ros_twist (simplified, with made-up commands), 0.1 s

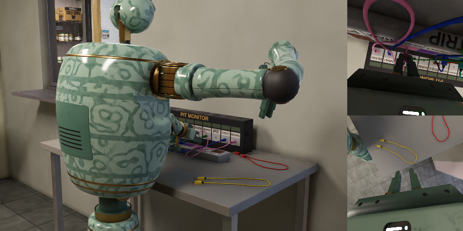R 371 -364 1085, 6 29 -96, 98 -22 -1, 23. L 553 84 884, 87 -1 -50, 1 100 0, 11. Base. Camera -782 -1026 1311, 72 68 -18, 69 -73 0

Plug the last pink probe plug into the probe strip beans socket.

right_twist: {linear: {x: 0.000, y: 0.000, z: 0.000}, angular: {x: 0.00, y: 0.00, z: 0.00}}
right_gripper: {position: 0.023}
left_twist: {linear: {x: 0.008, y: -0.004, z: -0.020}, angular: {x: 0.00, y: 0.00, z: 0.00}}
left_gripper: {position: 0.000}
cmd_vel: {linear: {x: 0.000, y: 0.000}, angular: {z: 0.00}}
